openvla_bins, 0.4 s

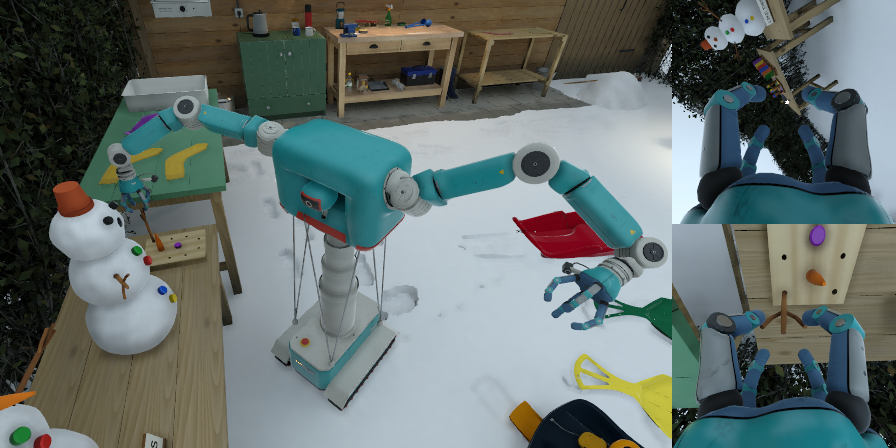R -766 -72 1387, 0 80 60, -49 52 -69, 56, tips 0 -35 123, 35 0 123, 0 34 123, -34 0 123. L 484 185 762, -82 57 -6, 21 40 89, 56, tips 0 34 123, 34 0 123, 0 -35 123, -35 0 123. Base. Camera 1028, 1 -78 -62

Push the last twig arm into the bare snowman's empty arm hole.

128 141 138 126 128 126 97 128 132 128 123 128 128 128 124 128 132 128 128 128 128 128 128 128 128 113 128 128 128 128 128 128 128 128 128 128 128 128 128 128 128
